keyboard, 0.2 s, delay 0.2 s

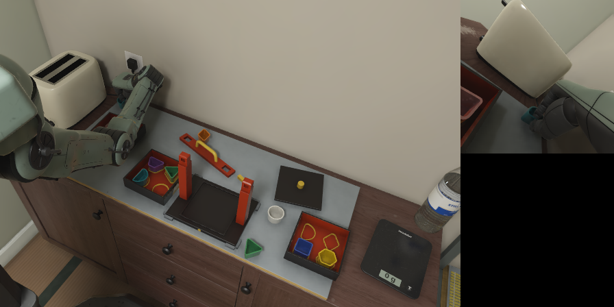R -354 956 1174, -10 96 26, -81 -23 54, 0, tips 19 46 149, 22 64 150, 8 53 89, -13 48 79. Base. Camera 1798, 5 72 69, 100 -7 0

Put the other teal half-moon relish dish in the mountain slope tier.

> d7 r16 s7 e4 index 0 -1 -1 middle 0 0 -4 ring 0 1 -2
